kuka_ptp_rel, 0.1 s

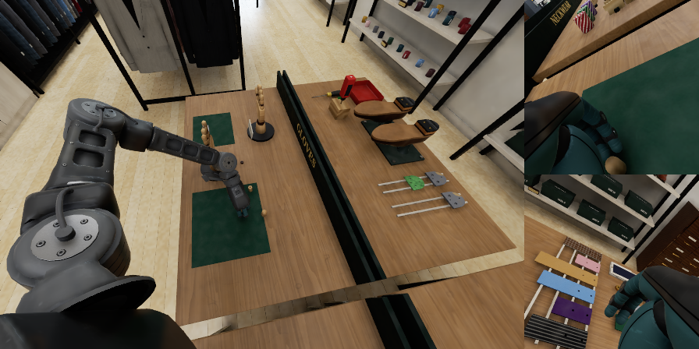R joints 36 106 -28 131 -110 78 -103, 422 -458 1103, 0 1 -100, 76 -65 0, 56, tips 15 11 124, 24 82 125, 6 82 125, -10 41 66. L joints 68 83 -111 104 124 -47 -103, 322 371 762, 0 0 -100, 10 99 0, 25, tips 15 -27 124, 24 -67 125, 6 -67 125, -10 -40 66. Torso joints 350. Base. Head 53 56. Camera 203 57 1502, 34 45 -83, 80 -60 0

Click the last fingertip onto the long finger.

R: GRIP(55.7)
L: PTP_REL {A1 0.01, A2 -0.17, A3 0.07, A4 -0.16, A5 0.05, A6 -0.05, A7 0.04}
L: GRIP(23.8)
L: SET_thumb({thumb_x -0.1, thumb_y -2.3, thumb_z -0.1})
L: SET_index({index_x 0.0, index_y 2.0, index_z 0.0})
L: SET_middle({middle_x 0.0, middle_y 1.9, middle_z 0.0})
